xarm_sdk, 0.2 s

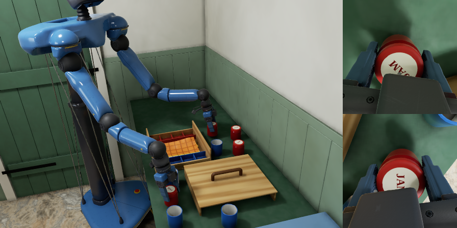R 681 -377 69, 25 -6 -97, -22 -98 0, 64. L 661 267 69, 25 4 -97, 13 -99 0, 64. Base. Camera 1177 -1254 955, -42 80 -44, 90 43 -8
right.set_servo_cartesian([680.8, -377.1, 68.9, 179.9, -14.8, -12.8])
right.set_gripper_position(578)
left.set_servo_cartesian([661.4, 267.5, 69.2, -179.8, -14.9, 7.4])
left.set_gripper_position(582)
base.move(0.0, 0.0, 0.0)

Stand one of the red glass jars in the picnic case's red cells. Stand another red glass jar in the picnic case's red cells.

right.set_servo_cartesian([679.1, -368.0, 104.3, 179.9, -14.9, -12.3])
right.set_gripper_position(506)
left.set_servo_cartesian([660.2, 267.4, 105.0, -179.8, -14.9, 7.9])
left.set_gripper_position(512)
